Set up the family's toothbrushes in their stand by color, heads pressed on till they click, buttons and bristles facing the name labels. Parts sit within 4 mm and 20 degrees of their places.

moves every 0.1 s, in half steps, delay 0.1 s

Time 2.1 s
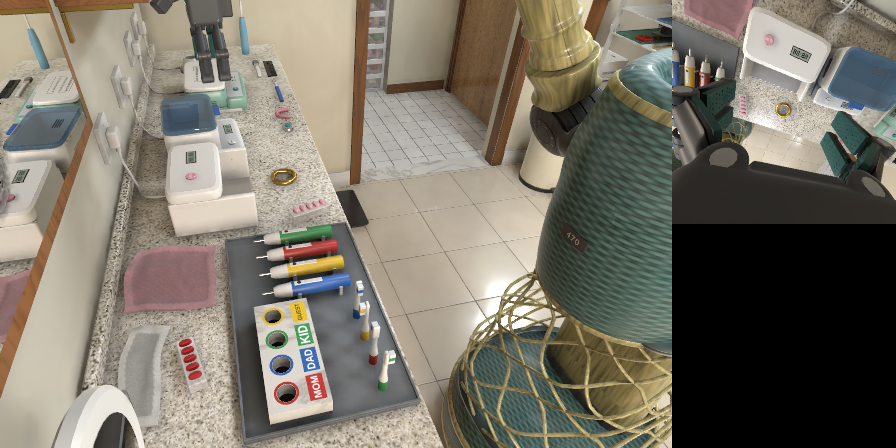C540 R442585462500600500468500595112e560498464

hold
R501502496
R505514486500500494500
R511534467498502487500e479512502
R519554444499502480500e468520506
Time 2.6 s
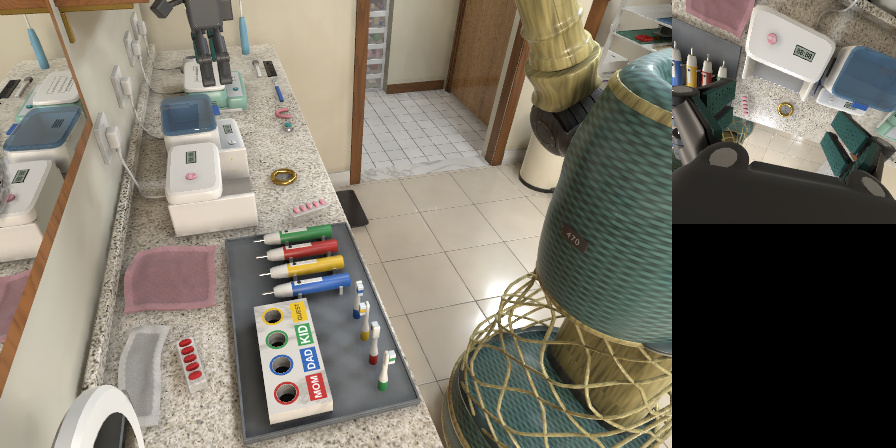C540 R443587460503600499469501595112e559498464

R529572426500504473500e455530505
R540582412501504466500e445538504
R551586403502504462500e437544504
R560586401505504459500e432550506
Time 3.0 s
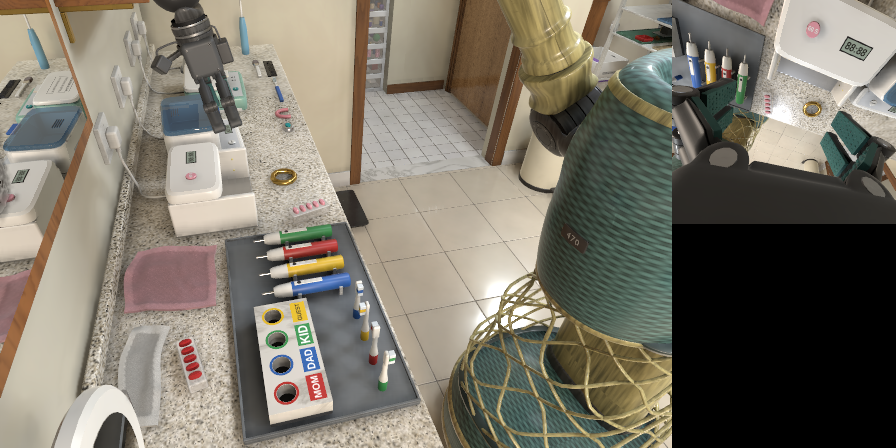C540 R450603443524597500472507596112e550504464

R568578405508504459500e432556509
R571568410511502458500e434560510
R571556419512500460500e435560512
R566544430512500465500e441558511
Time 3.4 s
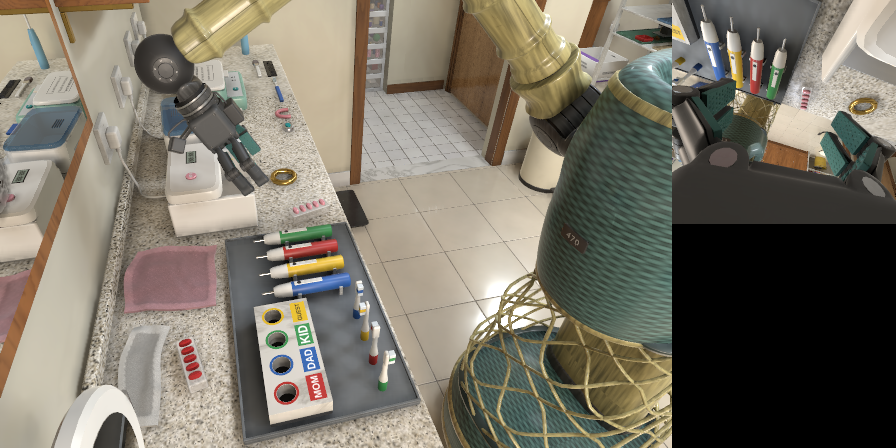C540 R465620423552585506477507597112e536516465

R560532443514500470500e448556512
R552522455513498474500e457550512
R539514466510498480500e465542512
R527510476508498485500e475532510
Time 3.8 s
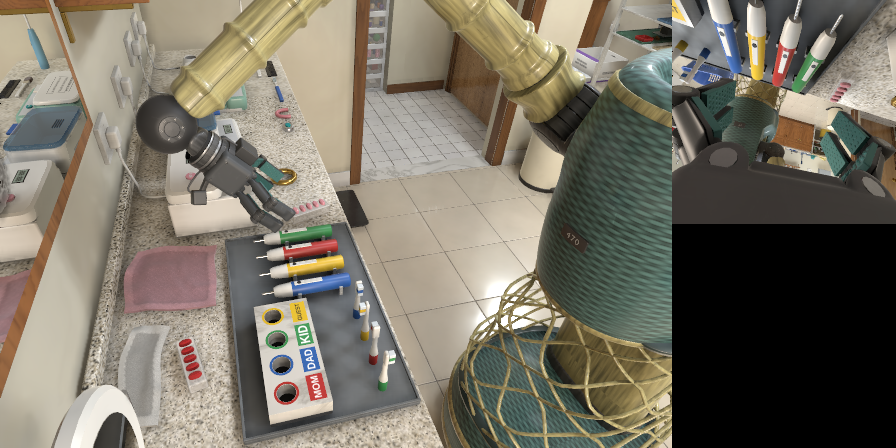C540 R478626412569571515476502597112e525527467

R518504486504500493500e486518506
Re493508505
hold
hold
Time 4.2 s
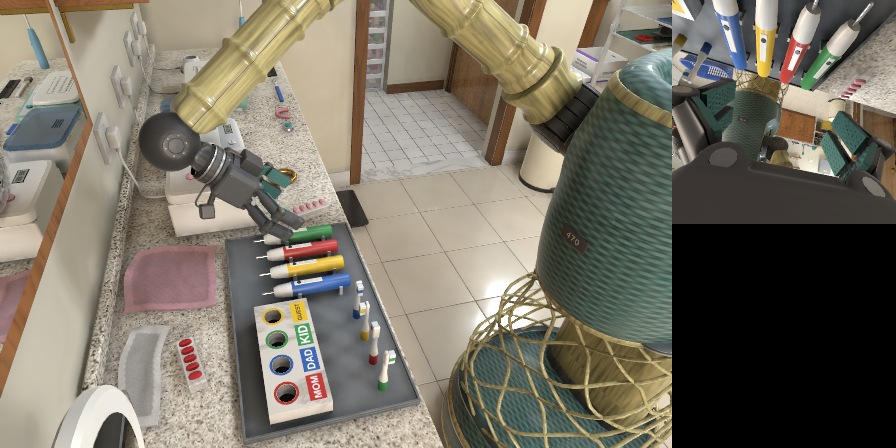C540 R481627409572567518476500597112e521532468

R501500499501500499500
R501500499501500499460
R501508499500500500460
R504518501500500500460
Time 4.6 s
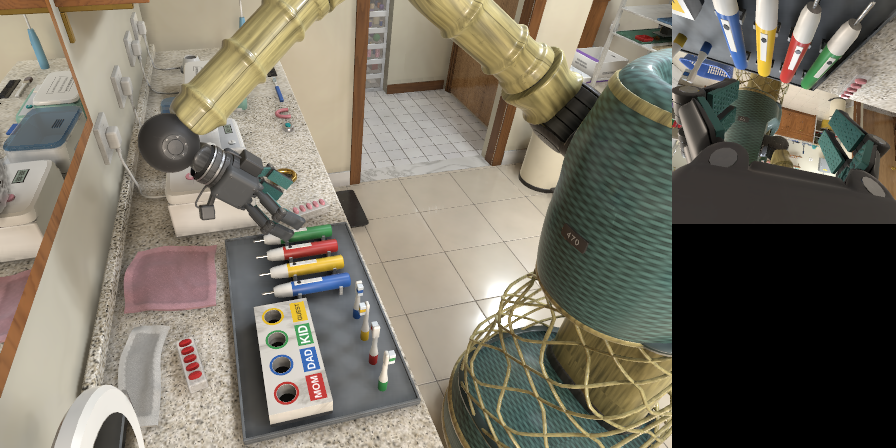C540 R481627409572567518476500597099e521532468

R507530501500500500460
R508536500500500500463
R508538500
R507538501500502500500
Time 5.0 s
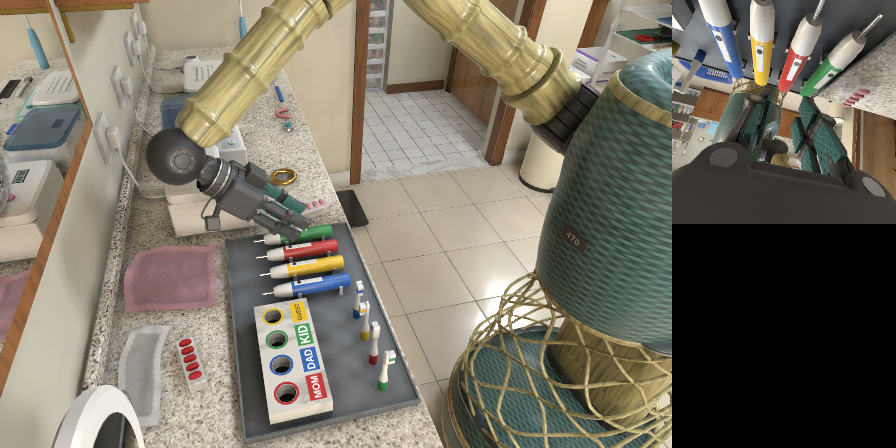C540 R482634409572567518476500597034e520534467

R507538501
R510536501
R511534499e490514505
R511532502
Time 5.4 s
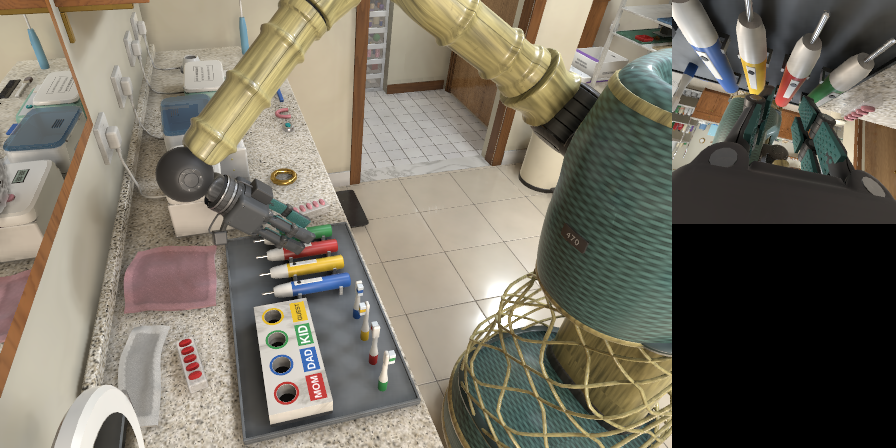C540 R484642409573567517477500597034e518536466

R509528502
R507518501
R506508500
hold
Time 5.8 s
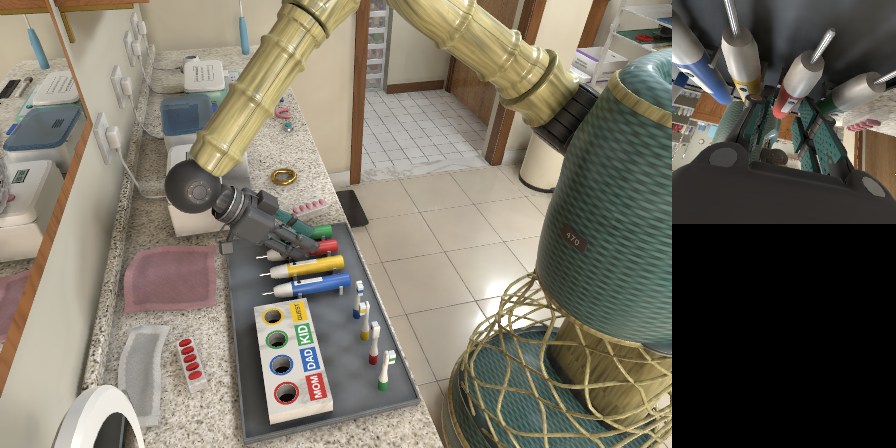C540 R486648410573567517477500597034e516539467

hold
R500500500500500500466
hold
hold
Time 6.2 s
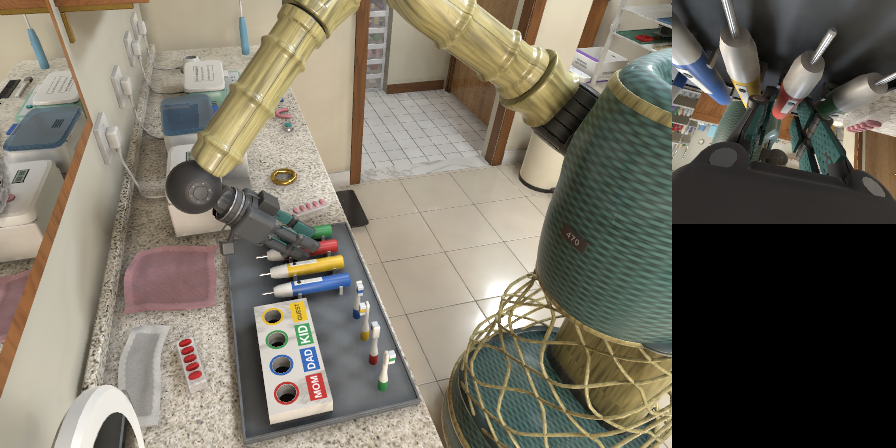C540 R486648410573567517477500597025e516539467

hold
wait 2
Re496506507
Re487518529
Re480532546
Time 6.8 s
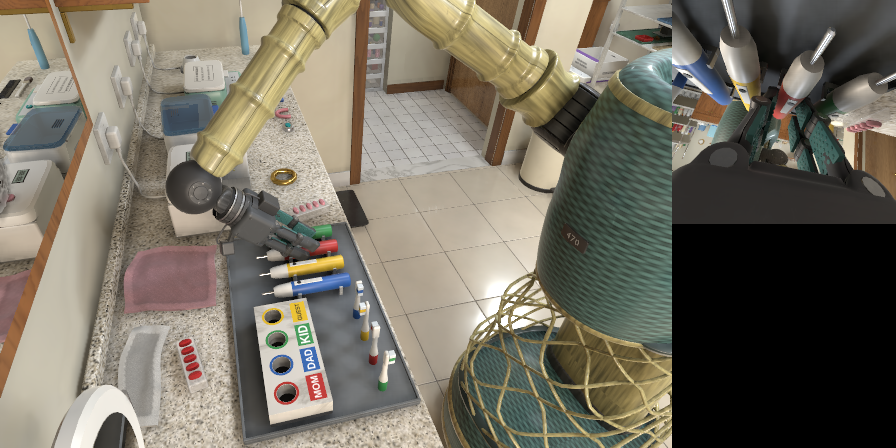C540 R486648410572567518477500597025e516539468

R500500500e479538553
Re479542553
Re478546551
Re480548549
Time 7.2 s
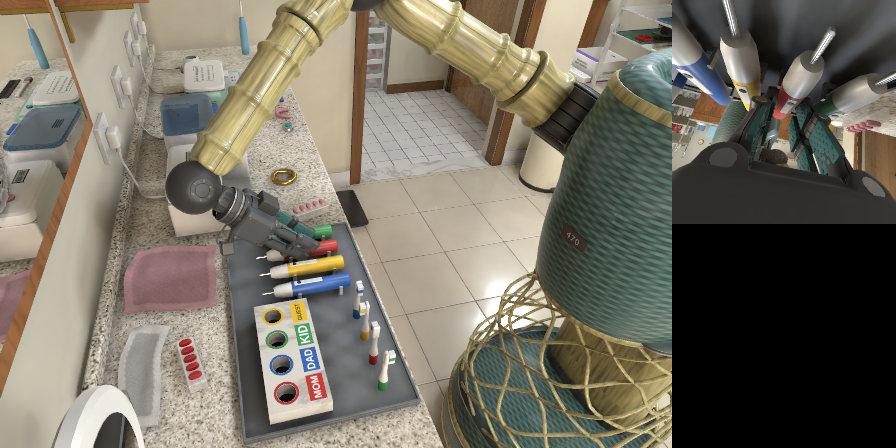C540 R486648410572567518477500597025e512547478

Re481548545
R501500499e482550543
Re482552541
Re486548536
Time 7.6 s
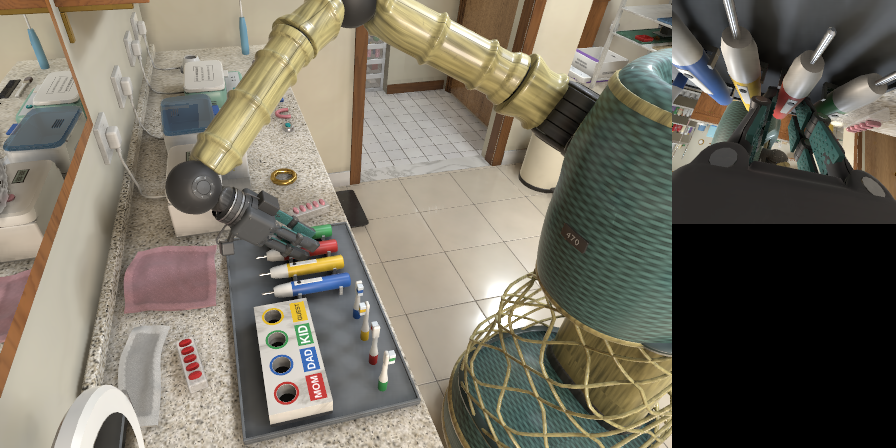C540 R486648410572567518477499597025e508557489

R500484500499500501500e496524526
R500466497499500504500e506494517
R501448482497500516500
R498440463493500529500
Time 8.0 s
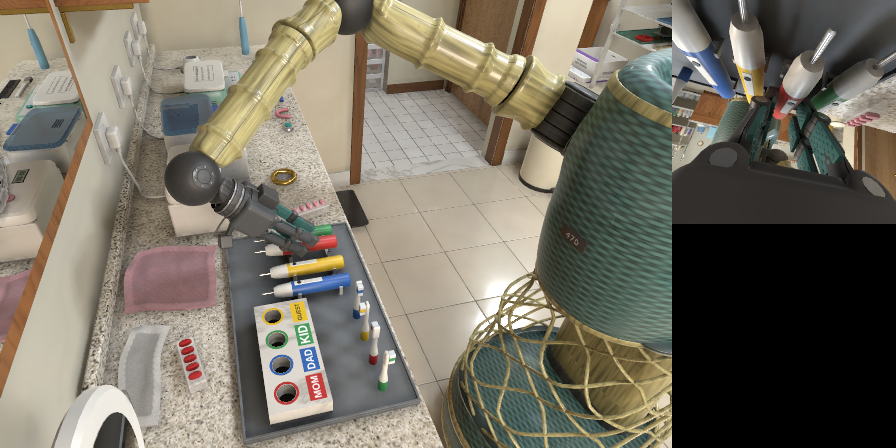C540 R486643409571569517477500597025e507562494

R496444445491500540500
R495452431490500550500e532434489
R495458422488500554500e535434486
R495462420486500554500e536434481
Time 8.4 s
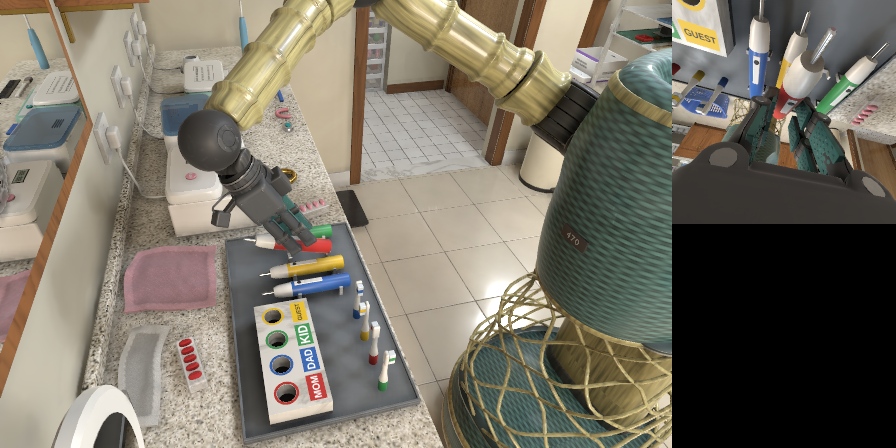C540 R485632397545589511477499597025e513549493

R497468414486500554500e537434471
R500476408487500553500e538434459
R505484399487500553500e540434444
R509490395486500554500e543436431
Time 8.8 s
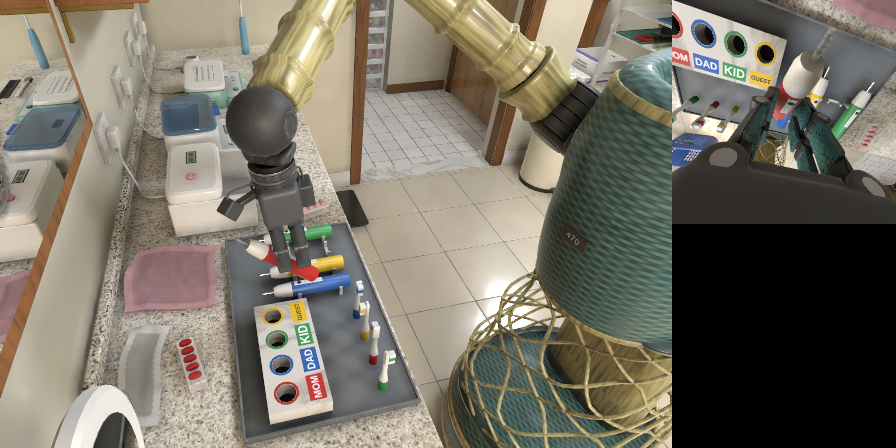C540 R484626377507600502477499597025e520534486

R509492392486500554500e550434415
R509494392486500554500e559432399
R510496390487500556500e571432383
R512496395487498553500e568448381
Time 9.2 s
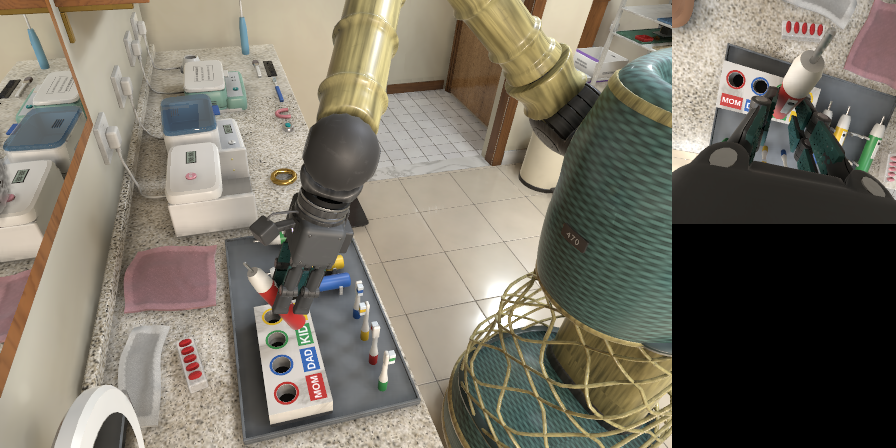C540 R486624354467594493478500597025e531520467

R510500409488498546500e560464390
R506506427489500539500e556476400
R503514455493500529500e551482417
R503520479495500517500e542486438
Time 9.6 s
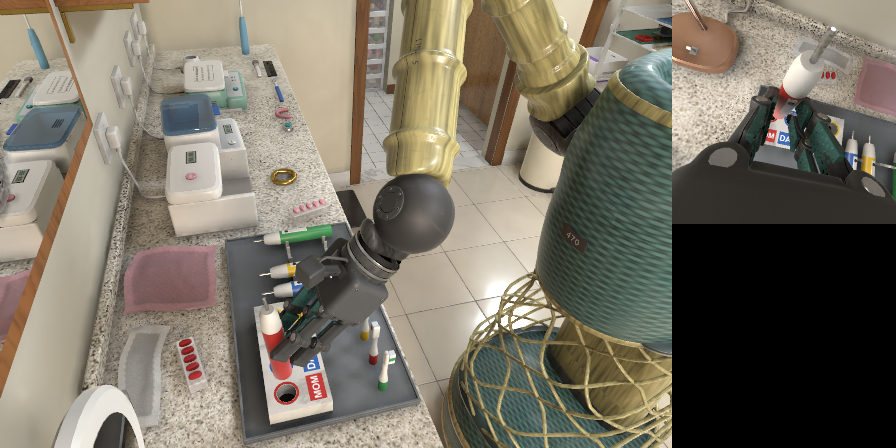C540 R488625336439578485477500597025e545512443

R500518494498500509500e525492463
R499510499
R500506500
R500502500
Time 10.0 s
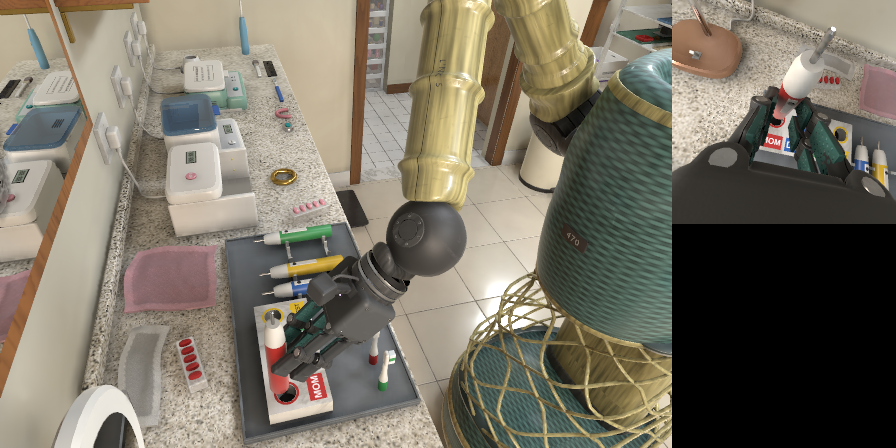C540 R488628334435574484477500597025e550510434

hold
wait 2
R503502500
R506506500
R507510501
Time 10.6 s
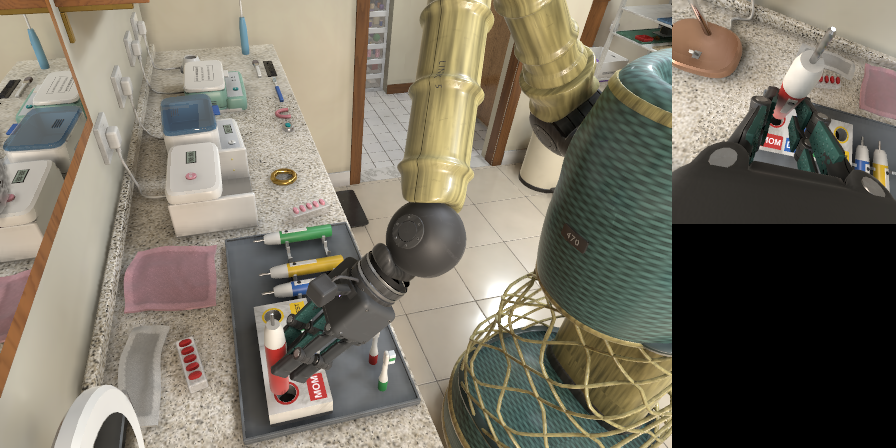C540 R489629334435575484477500597025e550510434

R507510501
R507510501
R506508500
R504508501
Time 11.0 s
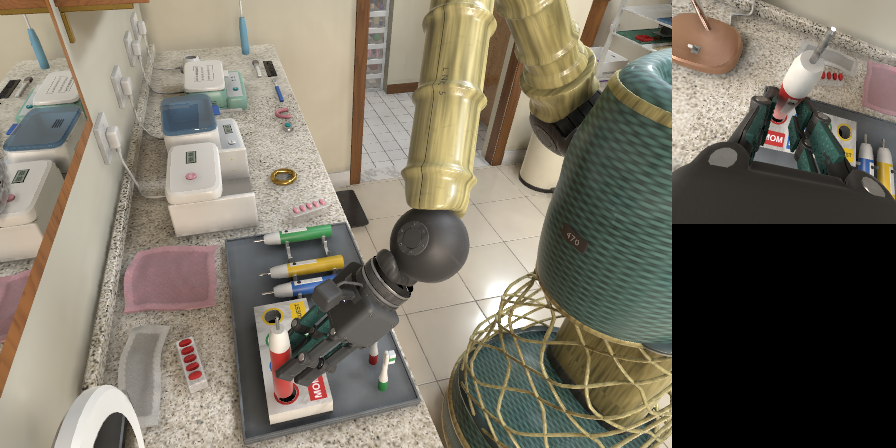C540 R490631334435574485477500597025e551510433

R501510501
R500510500
R500510500
R500510500
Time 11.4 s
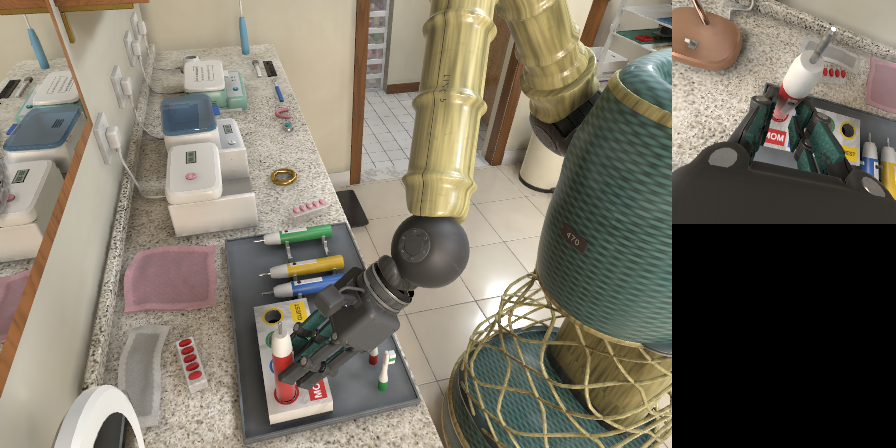C540 R490633334435575485477500597025e550511432

R500510500
R501510499
R500512500
R500512500
